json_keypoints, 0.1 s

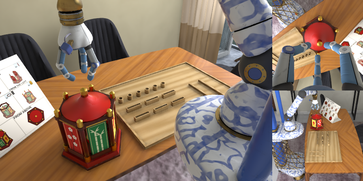R 386 344 1057, -1 0 -100, 86 50 -1, 42, tips 0 -29 146, 25 14 146, -25 14 146. Base. Camera -162 483 1366, 71 -42 -57, -52 -86 -1
{"arm": {"points": [388.0, 343.9, 1177.4, 359.6, 328.7, 1057.7, 413.0, 359.9, 1057.1], "thumb": [0.0, -29.3, 146.4], "index": [25.0, 14.4, 146.4], "middle": [-24.8, 14.2, 146.3]}, "base": [0.0, 0.0, 0.000]}

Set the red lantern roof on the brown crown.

{"arm": {"points": [345.9, 344.2, 1198.4, 316.6, 328.2, 1079.0, 370.7, 359.8, 1077.9], "thumb": [0.0, -29.8, 146.5], "index": [25.7, 14.1, 146.3], "middle": [-25.6, 14.4, 146.8]}, "base": [0.0, -0.1, 0.000]}
